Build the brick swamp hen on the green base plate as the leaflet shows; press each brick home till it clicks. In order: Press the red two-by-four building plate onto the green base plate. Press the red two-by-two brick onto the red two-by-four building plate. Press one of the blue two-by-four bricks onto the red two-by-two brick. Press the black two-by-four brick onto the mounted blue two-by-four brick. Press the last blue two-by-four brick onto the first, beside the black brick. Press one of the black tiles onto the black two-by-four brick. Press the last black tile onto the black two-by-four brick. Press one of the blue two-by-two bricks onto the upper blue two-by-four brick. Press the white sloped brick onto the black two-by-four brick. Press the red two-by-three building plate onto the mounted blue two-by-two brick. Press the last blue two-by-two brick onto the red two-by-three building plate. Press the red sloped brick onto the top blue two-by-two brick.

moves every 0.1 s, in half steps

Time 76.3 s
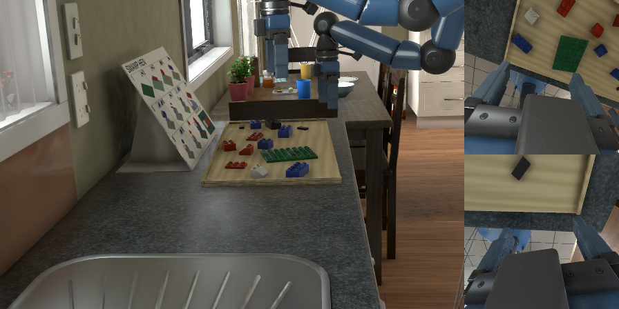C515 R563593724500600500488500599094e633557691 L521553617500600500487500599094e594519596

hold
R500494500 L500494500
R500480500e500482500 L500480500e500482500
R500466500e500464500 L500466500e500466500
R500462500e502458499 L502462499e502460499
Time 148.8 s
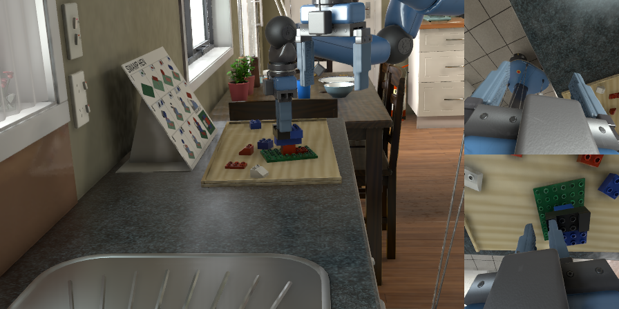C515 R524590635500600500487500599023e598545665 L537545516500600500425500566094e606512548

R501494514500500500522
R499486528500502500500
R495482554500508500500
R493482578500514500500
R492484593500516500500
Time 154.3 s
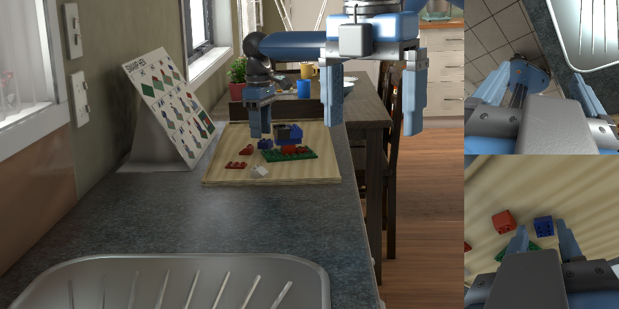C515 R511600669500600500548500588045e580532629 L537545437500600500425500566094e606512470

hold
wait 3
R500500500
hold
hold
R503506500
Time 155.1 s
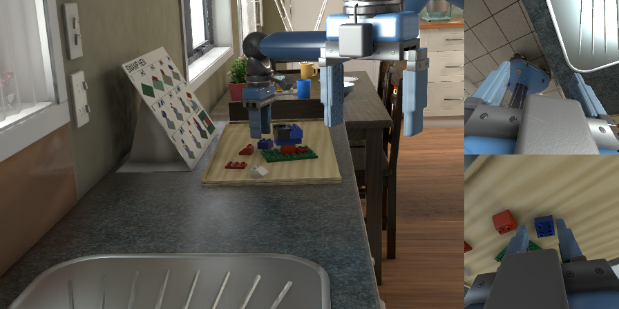C515 R511600669500600500548500588045e580533628 L537545437500600500425500566094e606511470

R508516501
R508522501
R506524501
R503520500
R500514500
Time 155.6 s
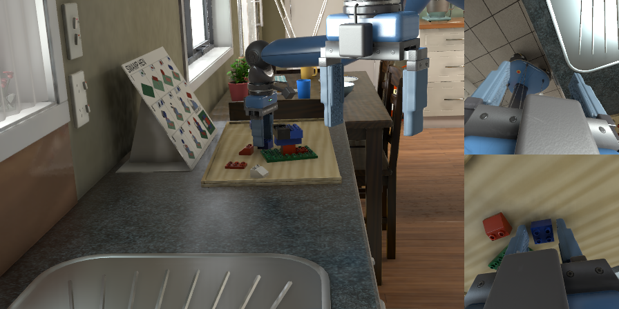C515 R513606669500600500548500588045e581533628 L537545437500600500425500566094e606511470

R500506500
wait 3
R500500500500500500460
R500500500500500500460
R500500500500500500460
hold
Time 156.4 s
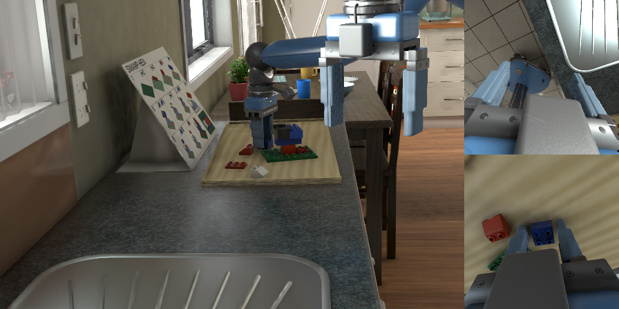C515 R513607669500600500548500588040e580533629 L537545437500600500425500566094e606511470

R500498500500500500460
hold
hold
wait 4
R502484499
R503466498
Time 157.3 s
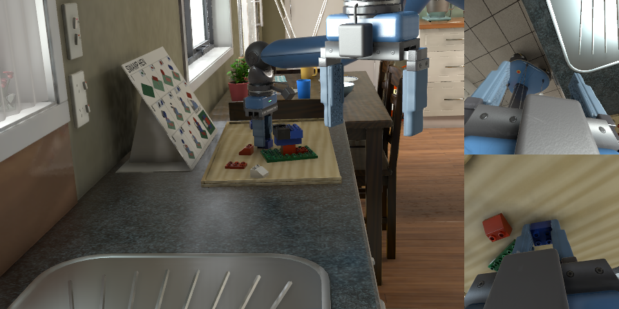C515 R513605669500600500548500588030e581533628 L537545437500600500425500566094e606511470

R509442488499488498500
R518422474499472498500
R534416452500450500500
R548422434502434499500
R557450423500436497500
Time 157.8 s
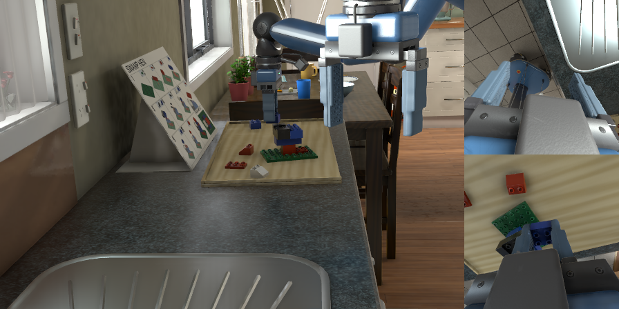C515 R519586659499600501516499599030e590540621 L537545437500600500425500566094e606511470

R557482423499446498500
R545504439499464498500
R527512462499482498500
R512512483
R503508498
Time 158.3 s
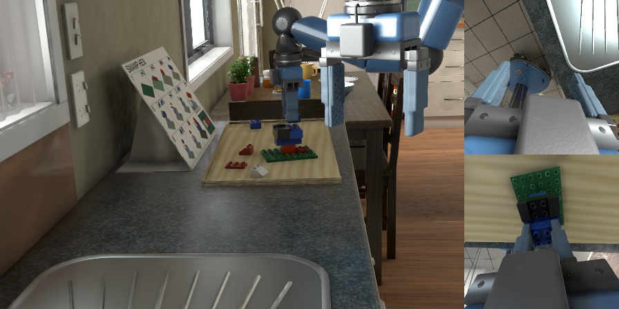C515 R529585646500600500487500599030e600546613 L537545437500600500425500566094e606511470

R500506500
hold
hold
hold
hold
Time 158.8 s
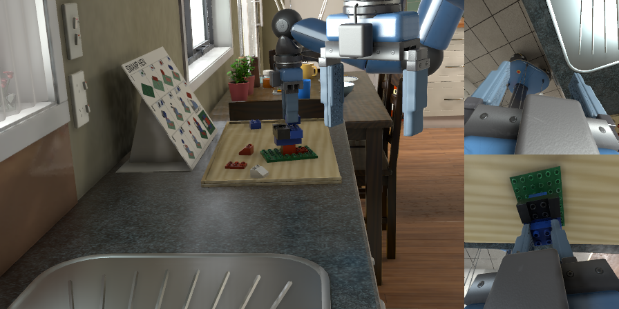C515 R529586646500600500487500599030e600546613 L537545437500600500425500566094e606511470

R501500502
R502502503500498500500
R504506502
R503508500
R500508500
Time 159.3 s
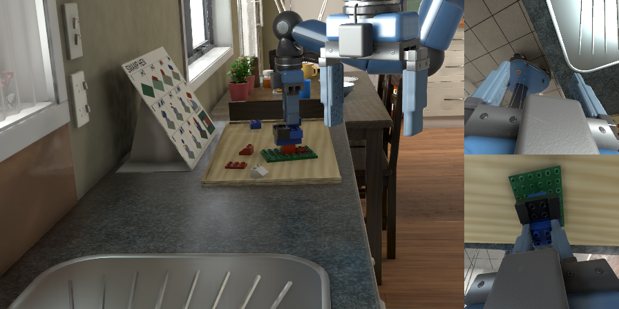C515 R530588646500600500486500599030e601547613 L537545437500600500425500566094e606512470

R500506500
R500506500
R500506500
R500508500
R500512500
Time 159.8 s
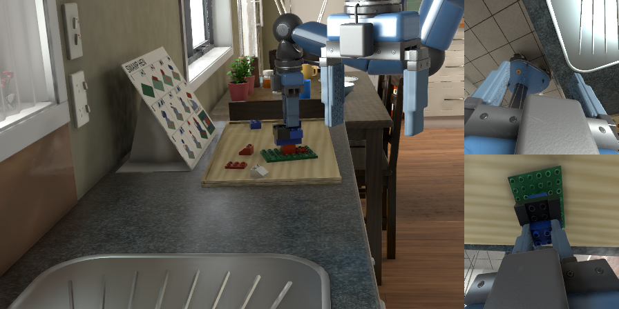C515 R530589646500600500486500599030e601547613 L537545437500600500425500566094e606511470

R500514500
R500512500
R500514500
R500512500
R500508500
R500504500
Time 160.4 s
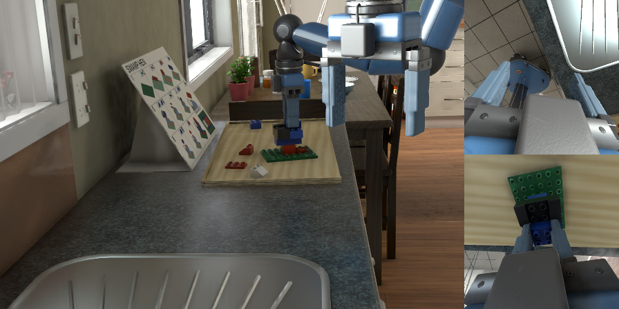C515 R530589646500600500486500599030e601547613 L537545437500600500425500566094e606512470

R500500500
hold
R500498500
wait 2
R500498500500500500510
R500498500500500500509
hold
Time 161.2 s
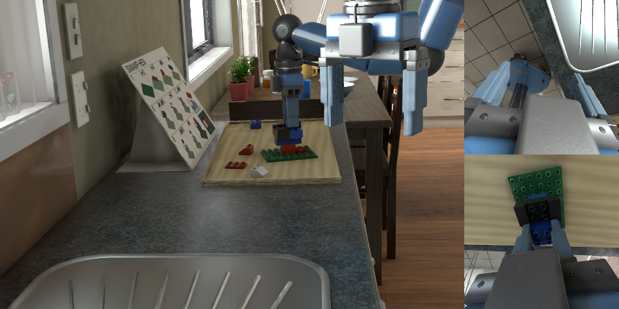C515 R530589646500600500486500599030e601547613 L537545437500600500425500566094e606511470

hold
hold
hold
hold
hold
R503486500500500500506
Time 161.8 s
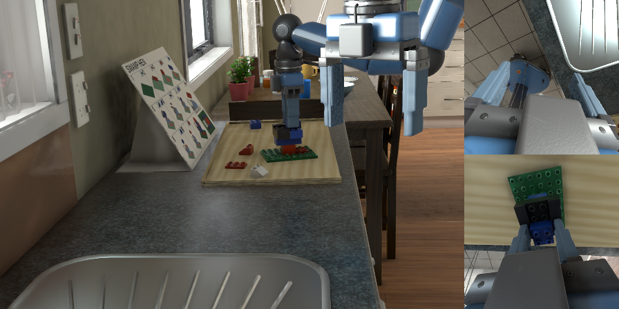C515 R530589646500600500486500599039e601547613 L537545437500600500425500566094e606511470

R499472496500502500500
R482468476500508500500
R466474451500516500500
R455502423500530500500
R448532404500542500500
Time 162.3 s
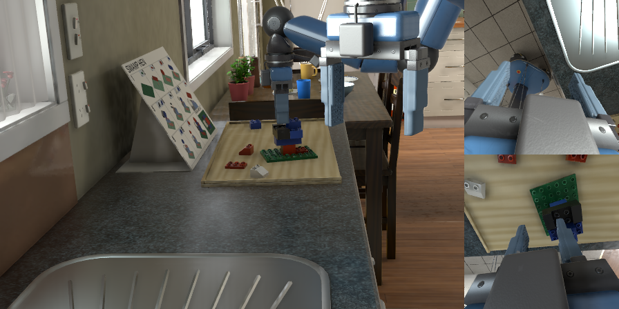C515 R522585633500600501504499600045e597545611 L537545437500600500425500566094e606511470

R448548397500550500500
R448552399498552501500
R452550409498546501500
R456546421498538501500
R467534439500526503500
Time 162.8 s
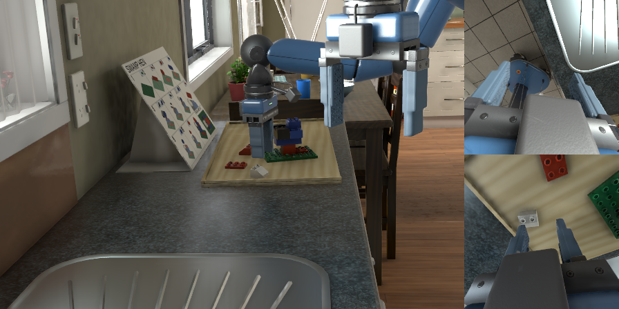C515 R509598608501600500544499590045e589543603 L537545437500600500425500566094e606512470

R479522461500514503500
R490510483
R496502495
hold
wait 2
R503514500
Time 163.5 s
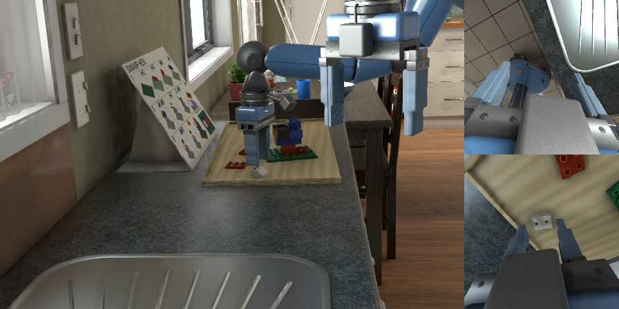C515 R507600605500600500547500588045e587542602 L537545437500600500425500566094e606511470

R503528500
R503530500
R501522502
R501512502
hold
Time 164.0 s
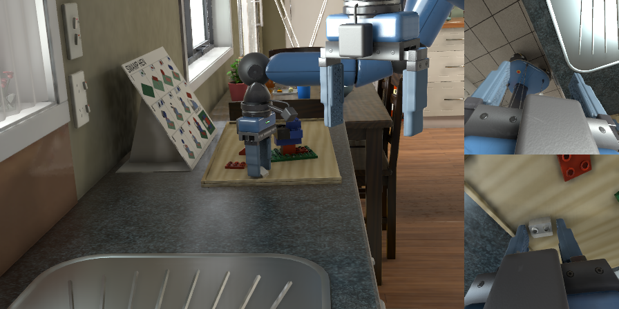C515 R508607605500600500547500588045e588542602 L537545437500600500425500566094e606511470

hold
R502500499500500500460
R502500499500500500460
R500500500500500500460
R500498500500500500462
hold
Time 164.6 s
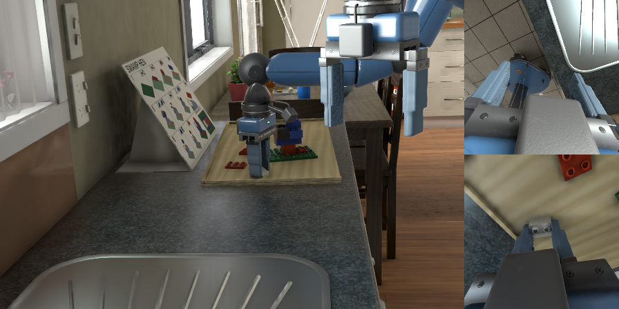C515 R508607605500600500547500588030e588542602 L537545437500600500425500566094e606511470

hold
R500500500
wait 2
R501486502
R503470508500498500500
R509454526500492500500
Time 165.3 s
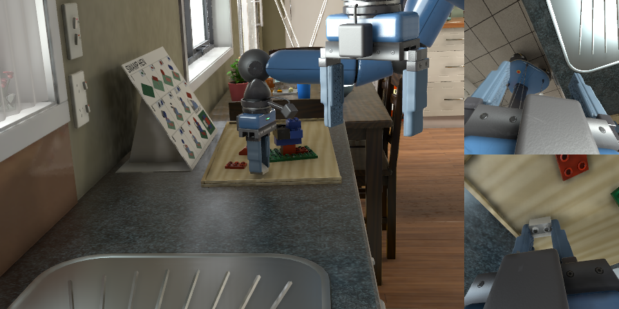C515 R508604605500600500547500588030e588542602 L537545437500600500425500566094e606511470

R515444546499482498500
R523438570499468498500
R527438587502456499500
R529440596502450499500
R530444597502448499500
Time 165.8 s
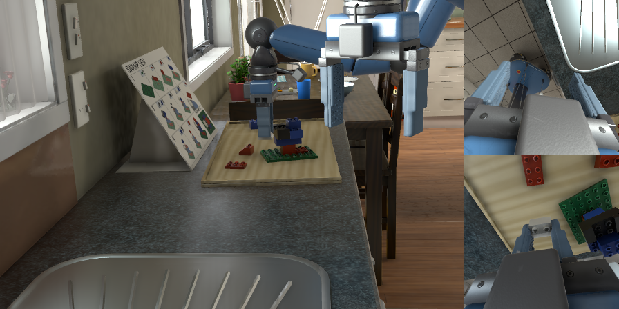C515 R514587625500600500516500599030e591543608 L537545437500600500425500566094e606511470

R528458591500454500500
R524472579500464500500
R519488558502478499500
R513500540502488499500
R507506520
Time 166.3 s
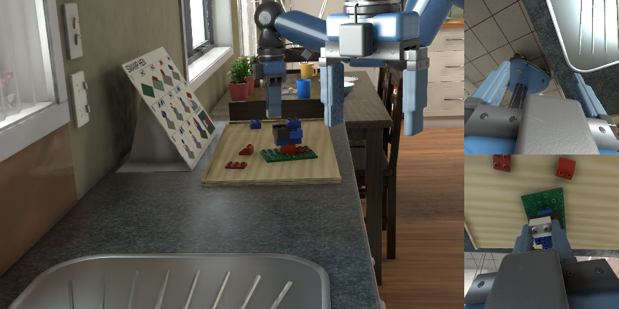C515 R519581644500600500487500599030e591543615 L537545437500600500425500566094e606511470

R502504506
hold
R499500498
hold
hold
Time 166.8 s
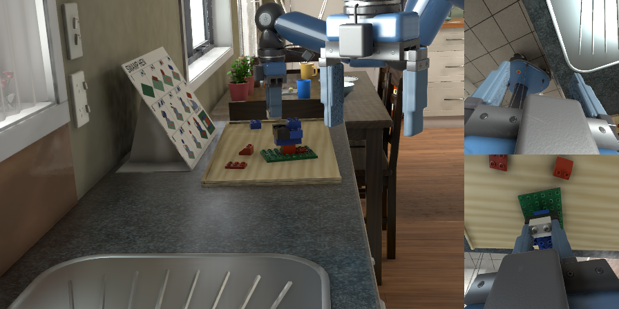C515 R519582645500600500487500599030e592543615 L537545437500600500425500566094e606511470

R500510500
R502520499
R502524499
R502522499
R500514500
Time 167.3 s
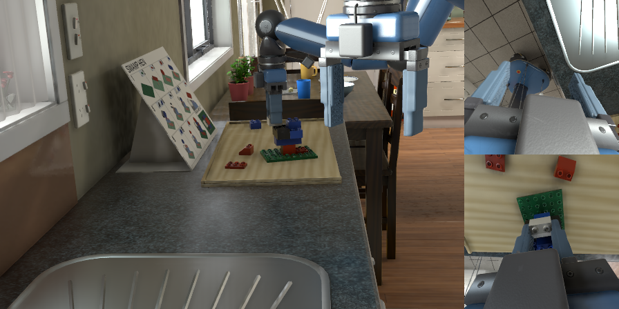C515 R519587644500600500487500599030e592543615 L537545437500600500425500566094e606511470

R500508500
R501508502
R503510500
R502510499
R500512500
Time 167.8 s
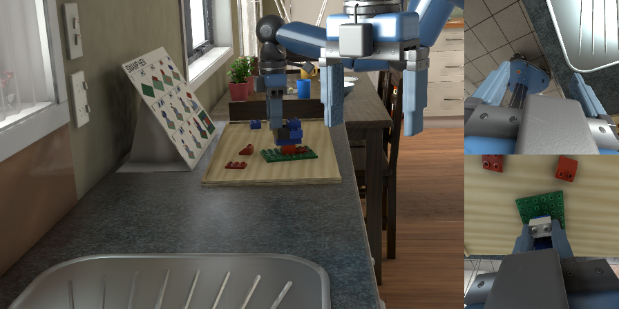C515 R519589645500600500487500599030e593543615 L537545437500600500425500566094e606511470

hold
hold
R500504500
R502500499
hold
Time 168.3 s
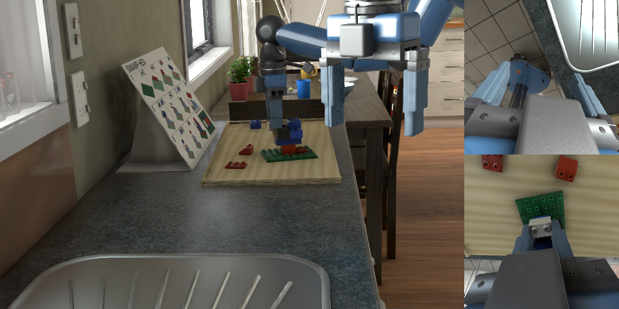C515 R519589645500600500487500599030e593543615 L537545437500600500425500566094e606512470

hold
hold
R500500500500500500510
R500500500500500500509
hold
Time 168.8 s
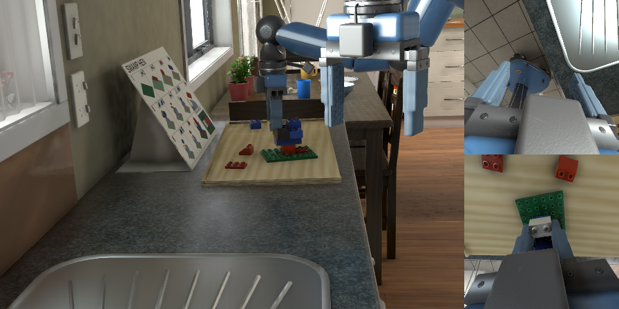C515 R520589644500600500487500599030e593543615 L537545437500600500425500566094e606511470

hold
hold
hold
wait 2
R500486500500500500506
R497474500
